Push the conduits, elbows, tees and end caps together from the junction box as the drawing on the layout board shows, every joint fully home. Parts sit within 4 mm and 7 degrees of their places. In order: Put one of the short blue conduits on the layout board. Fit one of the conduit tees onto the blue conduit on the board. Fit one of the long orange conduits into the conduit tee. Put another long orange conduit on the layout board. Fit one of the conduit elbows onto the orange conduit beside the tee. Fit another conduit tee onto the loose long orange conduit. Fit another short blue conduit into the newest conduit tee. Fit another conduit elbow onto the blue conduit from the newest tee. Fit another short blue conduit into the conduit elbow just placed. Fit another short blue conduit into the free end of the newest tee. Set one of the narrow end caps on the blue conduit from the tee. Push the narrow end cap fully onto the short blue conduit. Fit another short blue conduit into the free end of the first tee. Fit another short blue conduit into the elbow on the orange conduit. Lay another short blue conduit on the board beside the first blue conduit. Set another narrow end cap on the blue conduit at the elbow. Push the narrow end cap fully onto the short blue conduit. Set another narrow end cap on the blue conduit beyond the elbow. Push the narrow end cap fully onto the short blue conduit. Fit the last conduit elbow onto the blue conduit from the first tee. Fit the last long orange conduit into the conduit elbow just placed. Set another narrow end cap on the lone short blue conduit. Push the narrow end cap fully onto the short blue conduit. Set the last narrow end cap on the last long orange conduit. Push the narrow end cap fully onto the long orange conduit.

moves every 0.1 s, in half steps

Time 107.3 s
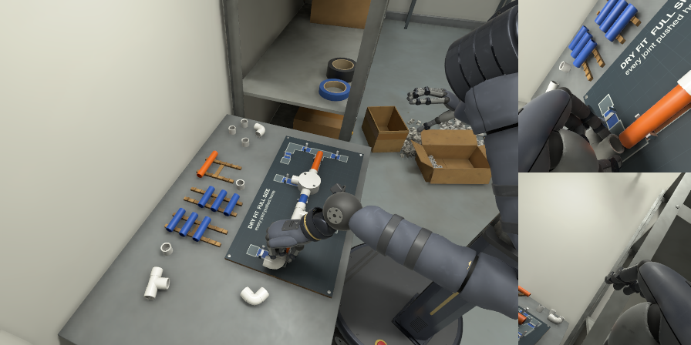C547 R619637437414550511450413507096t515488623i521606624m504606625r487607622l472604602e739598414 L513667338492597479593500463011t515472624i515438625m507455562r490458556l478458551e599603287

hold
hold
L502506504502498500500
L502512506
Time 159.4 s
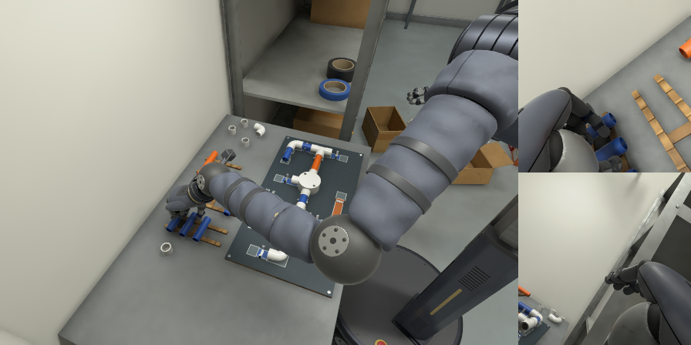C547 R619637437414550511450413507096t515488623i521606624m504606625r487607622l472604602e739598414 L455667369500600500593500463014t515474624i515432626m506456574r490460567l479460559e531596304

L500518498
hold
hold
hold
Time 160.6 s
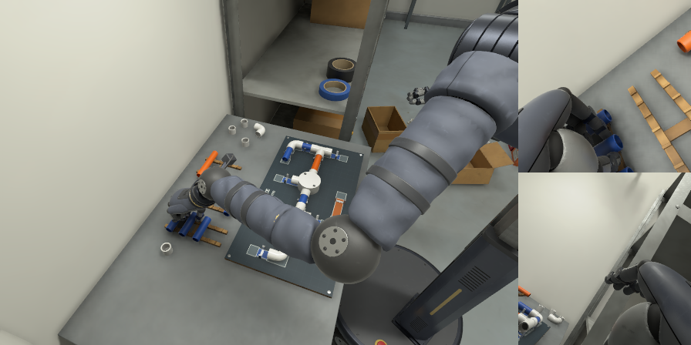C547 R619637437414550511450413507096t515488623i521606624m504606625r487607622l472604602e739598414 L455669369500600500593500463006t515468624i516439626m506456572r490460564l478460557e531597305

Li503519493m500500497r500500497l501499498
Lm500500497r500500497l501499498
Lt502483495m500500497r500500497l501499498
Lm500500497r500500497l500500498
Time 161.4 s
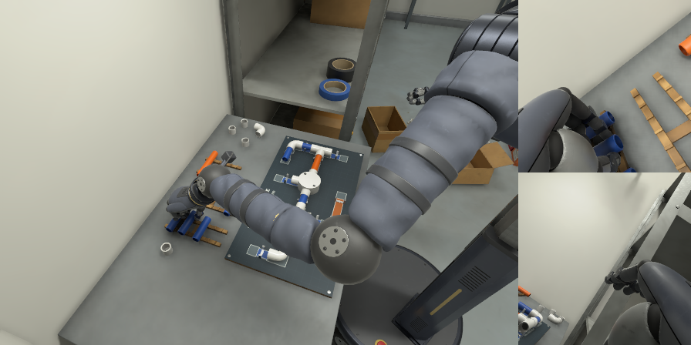C547 R619637437414550511450413507096t515488623i521606624m504606625r487607622l472604602e739598414 L455667369500600500593500463006t515469624i516439626m507456565r490459557l479459552e531596304

L519440509500508500500e490456471
L543436521500516500500m500499498r500499499
L574450535500528500500
L594472542500534500500
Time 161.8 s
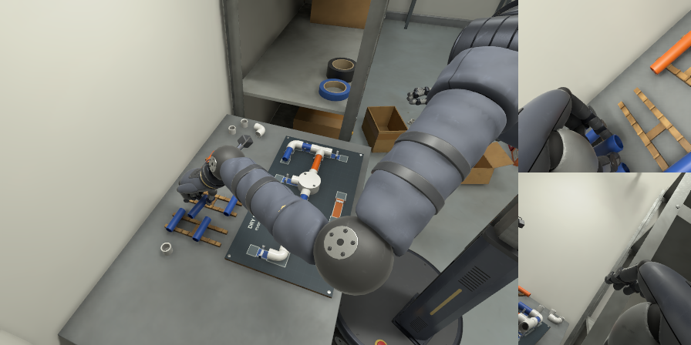C547 R619637437414550511450413507096t515488623i521606624m504606625r487607622l472604602e739598414 L466655375499600500586500449007t515469624i516439626m507455563r490458557l478458551e530587298

L599486546500538498500r499499499
L601496547500538498500
R500500500 L601500547500538500500
L601502547500538500500
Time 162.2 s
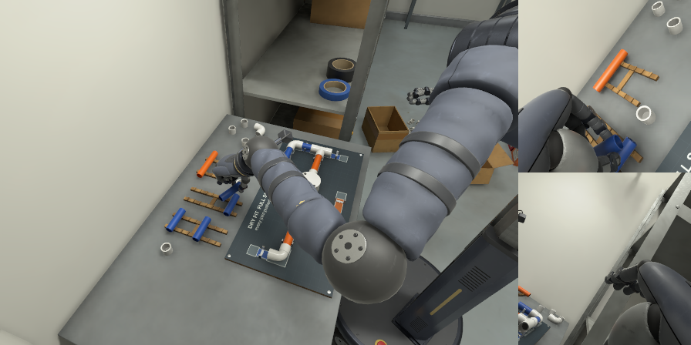C547 R619637437414550511450413507096t515488623i521606624m504606625r487607622l472604602e739598414 L488654385499600499569500428007t515469624i516439626m507455563r490458556l478458551e532585294

L601500547500538500500
L601500547500538500500
L601500547500538498500
L599500546500538498500
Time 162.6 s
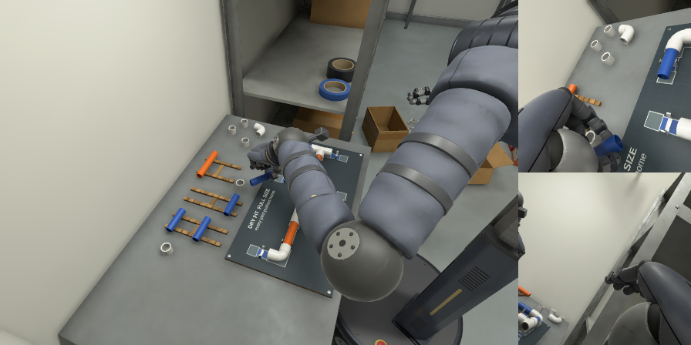C547 R619637437414550511450413507096t515488623i521606624m504606625r487607622l472604602e739598414 L510654395499600499546500411007t515469624i516439626m507455563r490458556l478458551e532586295

L599500546500538500500t503483494r500499500
L601500547500538500500
L601500547500538498500
L601500547500538498500
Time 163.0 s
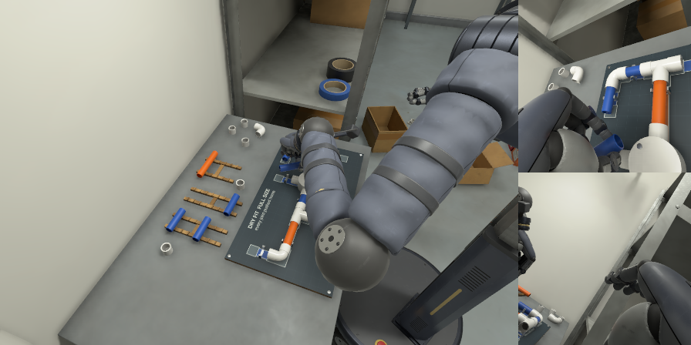C547 R619637437414550511450413507096t515488623i521606624m504606625r487607622l472604602e739598414 L531654405499600499519500402006t516469624i516439626m507455563r490457556l478458551e532593301

L599500546500538500500
L599500546500536500500
L601500547500536500500
L601502547500538498500
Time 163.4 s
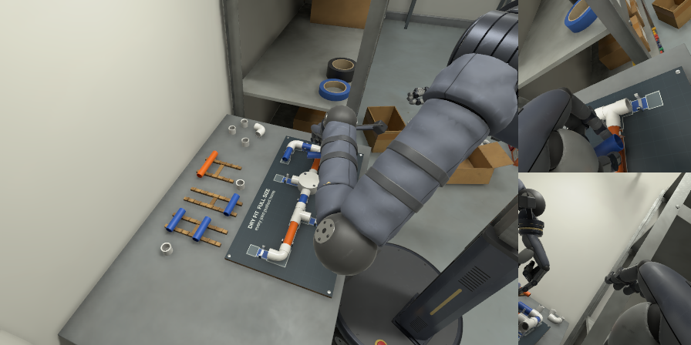C547 R619637437414550511450413507096t515488623i521606624m504606625r487607622l472604602e739598414 L553654415498600500492499400006t516469624i516439626m507455563r490457556l478458551e534604311

L599504546502538498500
L595516544502536500500
L590536540500534500500
L566546530500524500500
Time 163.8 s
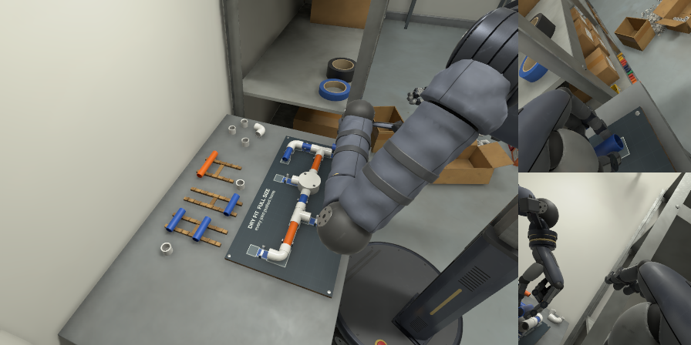C547 R619637437414550511450413507096t515488623i521606624m504606625r487607622l472604602e739598414 L573660424498600500466500406006t516469624i516439626m507455563r490457556l478458551e538615325

L531544514500512498500
L506530502
L498514498
hold
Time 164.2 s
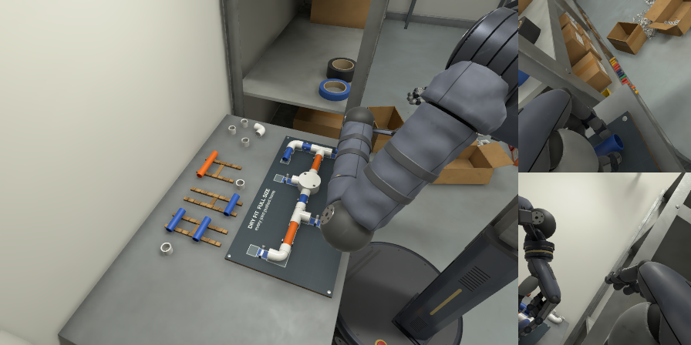C547 R619637436414550511450413507096t515488623i521606624m504606625r487607622l472604602e739598414 L575665425499600500463500407006t516469624i516439626m507455563r490457556l478458551e540617328

hold
hold
L498508502
L494518504
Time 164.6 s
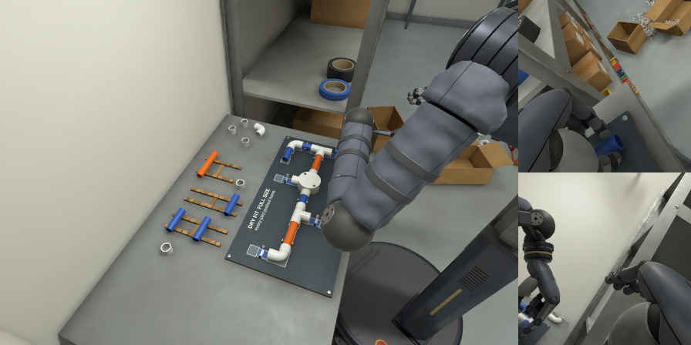C547 R619637437414550511450413507096t515488623i521606624m504606625r487607622l472604602e739598414 L575666425499600500463500407006t516469624i516439626m507455563r490457556l478458551e540617327

L494518502500498498500
L494512502
L494506502498500498500
L494502504
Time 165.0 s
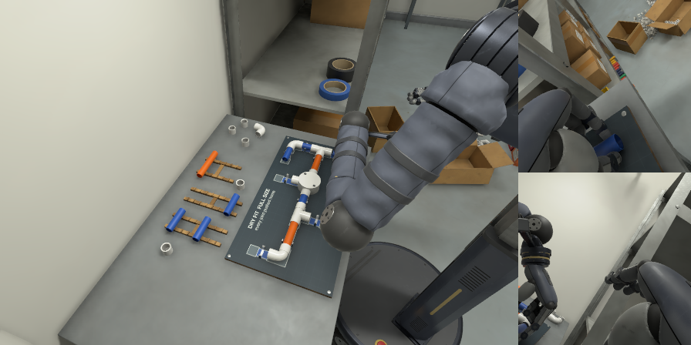C547 R619637437414550511450413507096t515488623i521606624m504606625r487607622l472604602e739598414 L573668426500600500464500407006t516469624i516439626m507455563r490457556l478458551e540617328

L490500505500500502500
L488500505
L492500501502500502500
L496500500
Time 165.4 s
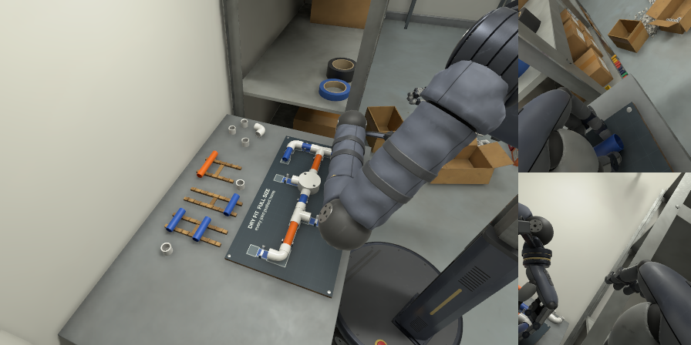C547 R619637437414550511450413507096t515488623i521606624m504606625r487607622l472604602e739598414 L571668427499600500464500407006t516469624i516439626m507455563r490457556l478458551e540617328

hold
hold
L494500504
L486500507
L481498509
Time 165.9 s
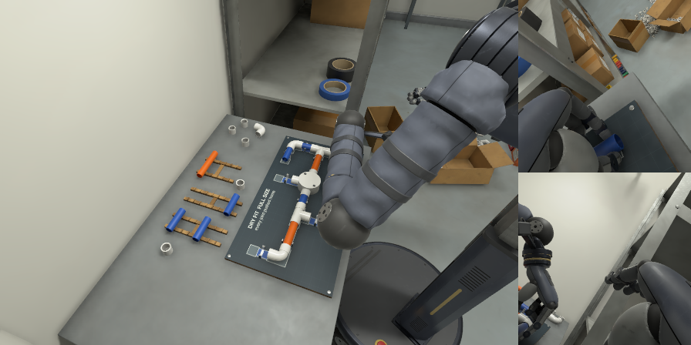C547 R619637437414550511450413507096t515488623i521606624m504606625r487607622l472604602e739598414 L570669427499600501464500407006t516469624i516439626m507455563r490457556l478458551e539617329

L482498507500500502500
L488500503
hold
hold
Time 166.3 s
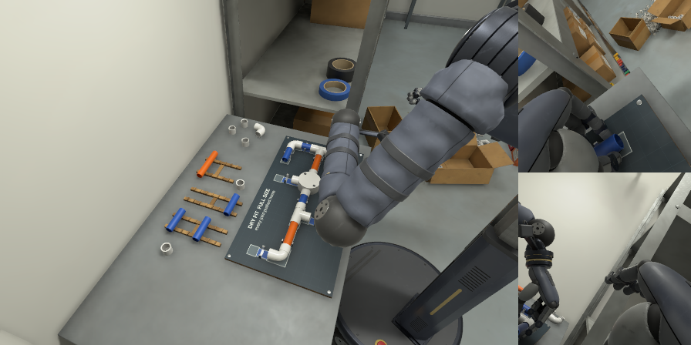C547 R619637437414550511450413507096t515488623i521606624m504606625r487607622l472604602e739598414 L567668428498600500464500407006t516468624i516439626m507455563r490457556l478458551e538616329

Lt501487496i501514495
Lt500496499i500505499
Lt500501500i500499500
Lt500502500i501498500
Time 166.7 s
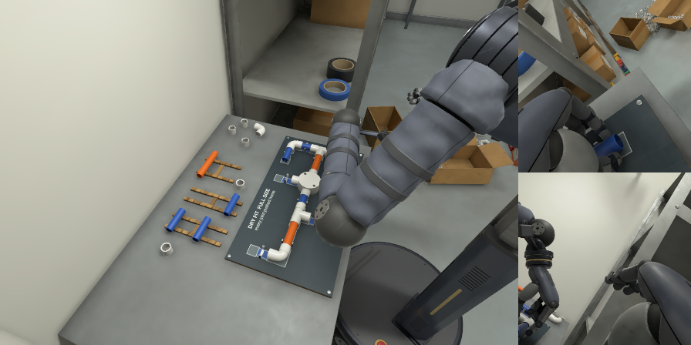C547 R619637437414550511450413507096t515488623i521606624m504606625r487607622l472604602e739598414 L567668428498600501464500407008t516470624i516438626m507455563r490457556l478458551e538616329

Lt500503500i500497500
Lt500504500i500496500
Li500495500m500502504r500502503l501502502
Lt499502500i499497499m500501506r500501503l501503503
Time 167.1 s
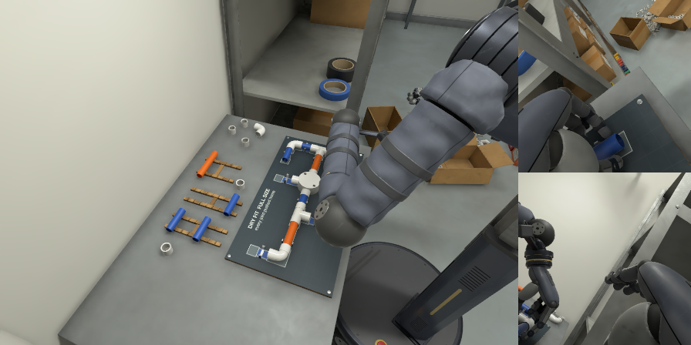C547 R619637437414550511450413507096t515488623i521606624m504606625r487607622l472604602e739598414 L567668428498600501464500407014t516474624i516433626m507455564r490458557l478459552e538616329

Lm500500506r500502506l500502505
Lm500500506r500501505
Lm500501505r500500504l500500502
Lr500500502l501500502
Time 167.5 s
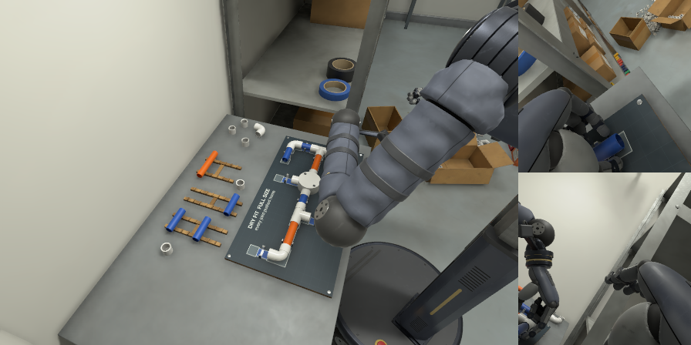C547 R619637437414550511450413507096t515488623i521606624m504606625r487607622l472604602e739598414 L567668428498600501464500407015t515474624i515432625m507456572r490459563l478461557e538616329

Lm500500502r500500502
Lr500500502l501500502
Lr500500502
L500498500l500500501
L500486500
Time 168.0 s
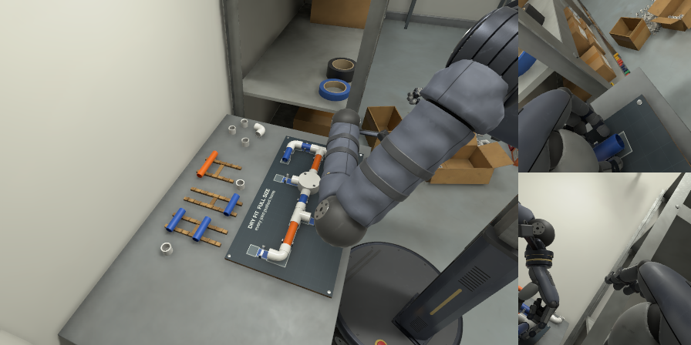C547 R619637437414550511450413507096t515488623i521606624m504606625r487607622l472604602e739598414 L567668428498600500464500407015t515474624i515432625m507457574r490459566l479461559e538616329

L498470502t500505500i500495500
L483450509502498504500
L465438520505498512500
L442448536509496521500t500502500
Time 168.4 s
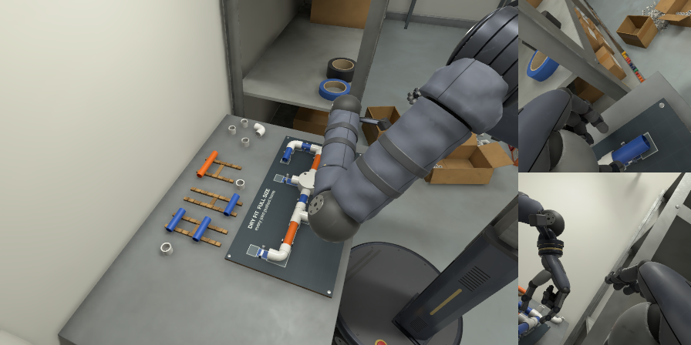C547 R619637437414550511450413507096t515488623i521606624m504606625r487607622l472604602e739598414 L562657431492600503465500406022t515479624i515427625m507456574r490459566l479461559e535614331

L421466547510494527500
L410484552510492531500
L408496554510492533500
L410502556510494533500
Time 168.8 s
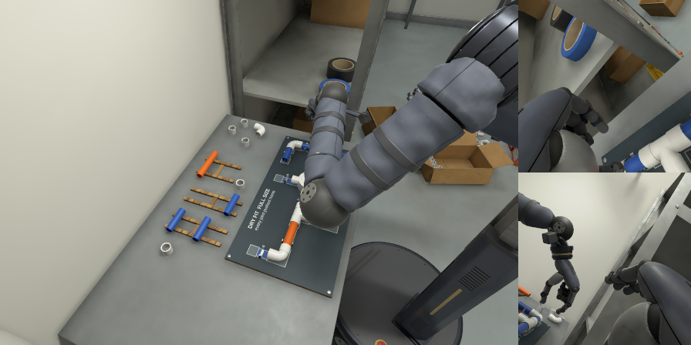C547 R619637437414550511450413507096t515488623i521606624m504606625r487607622l472604602e739598414 L542654443469595509470500405023t515480624i515427625m507456574r490459566l479461559e532613337

L410502556512494533500
L408502554512492535500
L408502554510492535500
L408502554510494533500
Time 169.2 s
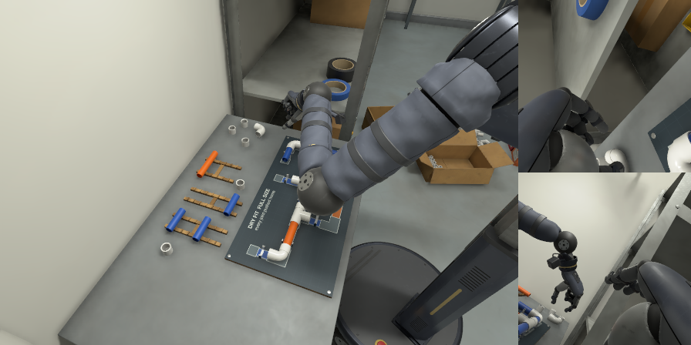C547 R619637437414550511450413507096t515488623i521606624m504606625r487607622l472604602e739598414 L521654455447584513475500403023t515480624i515427625m507456574r490459566l479461559e531614345

L408504556508494533500
L408504556508492535500
L410506556508492535500
L410514554508494535500
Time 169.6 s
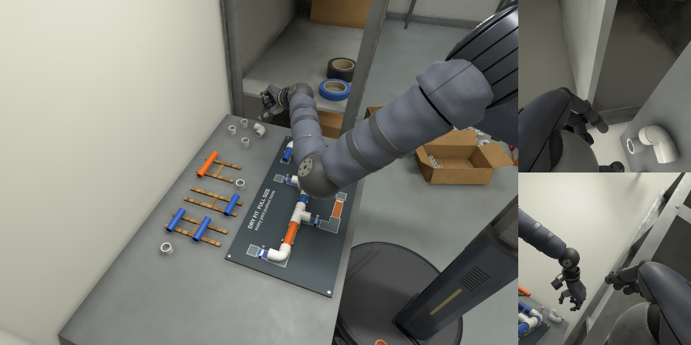C547 R619637437414550511450413507096t515488623i521606624m504606625r487607622l472604602e739598414 L501655467427567514481500402023t515480624i515427625m507456574r490459566l479461559e532615356

L415524551508494533500
L437530538506496524500
L462532524503498514500
L483522511501498508500
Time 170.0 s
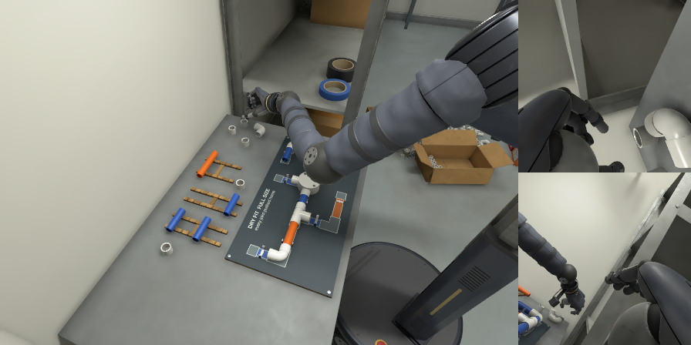C547 R619638437414550511450414507096t515488623i521606624m504606625r487607622l472604602e739598414 L488660474418555513484500401023t515480624i515427625m507456574r490459566l479461559e537616366

hold
hold
hold
L500502496500514498500
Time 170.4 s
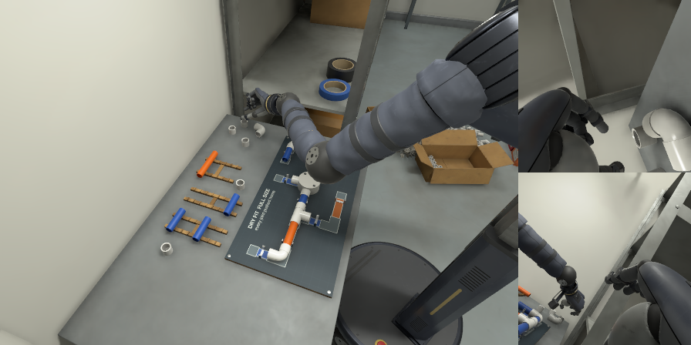C547 R619637437414550511450413507096t515488623i521606624m504606625r487607622l472604602e739598414 L488660474417554514483500401023t515480624i515427625m507456574r490459566l479461559e538617367

L498502496500530498500
L496500494500534500500
L496498494500534500500
L498500494500534500500
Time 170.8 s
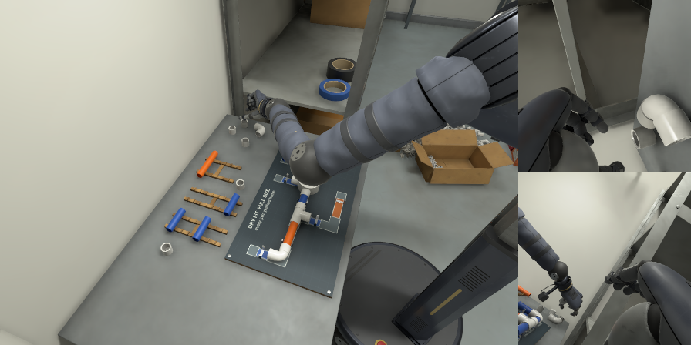C547 R619637436414550511450413507096t515488623i521606624m504606625r487607622l472604602e739598414 L488660474423554534459500409023t515480624i515427625m507456574r490459566l479461559e528611361

L496500494500534500500
L498500496500536498500
L496500496500534498500
L494500494500534498500
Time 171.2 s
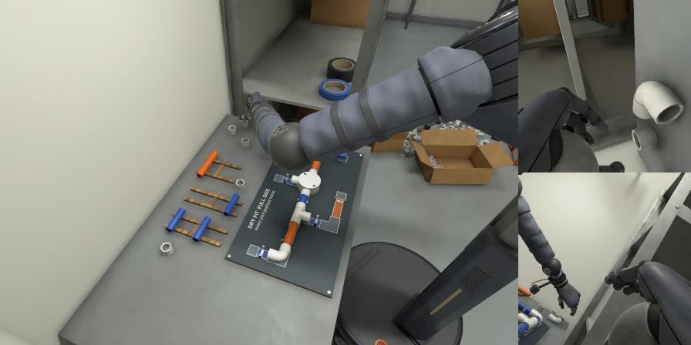C547 R619637437414550511450413507096t515488623i521606624m504606625r487607622l472604602e739598414 L488661474434554552438500422023t515480624i515427625m507456574r490459566l479461559e517599360

L494500494500532498500
L494498496500520500500
hold
hold
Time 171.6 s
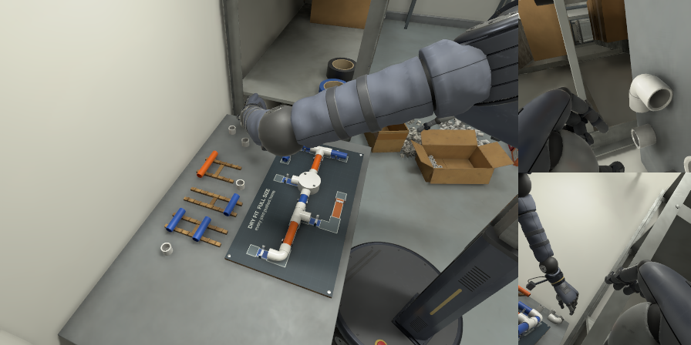C547 R619637437414550511450413507096t515488623i521606624m504606625r487607622l472604602e739598414 L488660473441554560429500430023t515480624i515427625m507456574r490459566l479461559e512591363

L500500500
L500504500
L500522500
L500542502
L500546504
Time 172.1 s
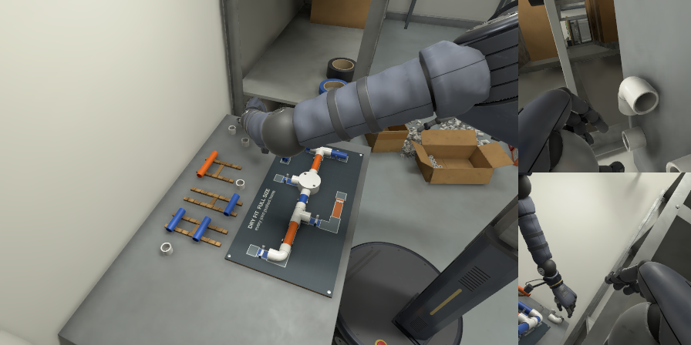C547 R619637437414550511450413507096t515488623i521606624m504606625r487607622l472604602e739598414 L488665473441554560429500430023t515480624i515427625m507456574r490459566l479461559e514593364

L500538502
L500528500
L500518500
hold
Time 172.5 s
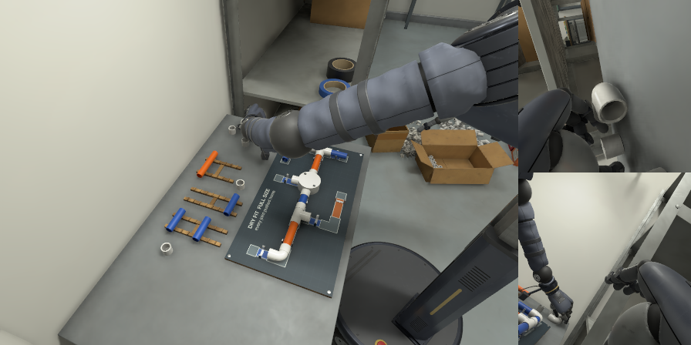C547 R619637437414550511450413507096t515488623i521606624m504606625r487607622l472604602e739598414 L487672473441554560429500430023t515480624i515427625m507456574r490459566l479461559e518597368

L502502500
hold
Lt500496500i500503500
Lt500495500i500504500
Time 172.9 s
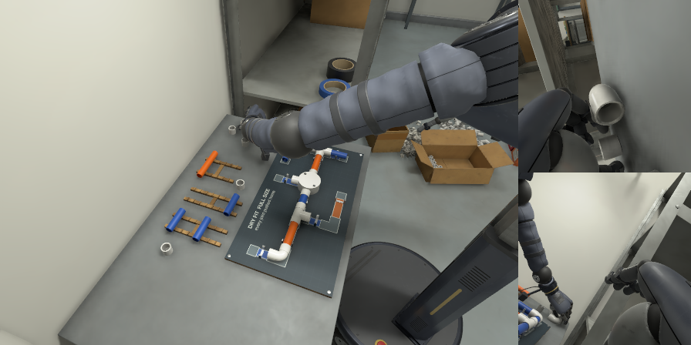C547 R619637437414550511450413507096t515488623i521606624m504606625r487607622l472604602e739598414 L487672473441554560429500430020t515478624i515428625m507456574r490459566l479461559e518597368

Lt500495500i500504500
Lt500496500i500504500
Lt500496500i500504500
Lt500496500i500504500
